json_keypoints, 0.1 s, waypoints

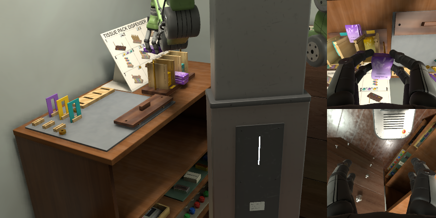R 261 -143 150, 0 0 -100, 0 100 0, 126, tips 18 -74 147, 18 74 147, -18 74 147, -18 -74 147. L 498 277 214, 5 8 -100, -80 61 1, 33, tips 18 25 147, 18 -24 147, -18 -26 147, -18 26 147. Base. Camera -1165 267 672, 91 0 -41, -3 -100 -7
{"right": {"points": [260.6, -142.9, 269.6, 260.5, -216.2, 149.8, 260.9, -70.1, 149.5], "thumb": [18.4, -73.8, 146.7], "index": [18.4, 73.7, 146.7], "middle": [-18.4, 73.7, 146.7], "ring": [-18.4, -73.7, 146.7]}, "left": {"points": [492.4, 268.0, 333.1, 477.2, 293.2, 213.8, 519.4, 261.1, 213.4], "thumb": [18.4, 24.6, 146.6], "index": [18.4, -24.4, 146.7], "middle": [-18.4, -26.5, 146.8], "ring": [-18.4, 26.4, 146.5]}, "base": [0.0, 0.0, 0.000]}

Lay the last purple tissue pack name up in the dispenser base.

{"right": {"points": [260.4, -142.8, 269.8, 260.3, -216.0, 149.9, 260.7, -69.9, 149.7]}, "left": {"points": [539.8, 176.6, 313.1, 523.6, 200.2, 193.6, 567.9, 171.4, 193.6], "thumb": [18.4, 24.6, 145.8], "index": [18.4, -23.8, 146.7], "middle": [-18.4, -24.7, 146.4], "ring": [-18.4, 23.7, 145.5]}, "base": [0.0, 0.1, 0.000]}
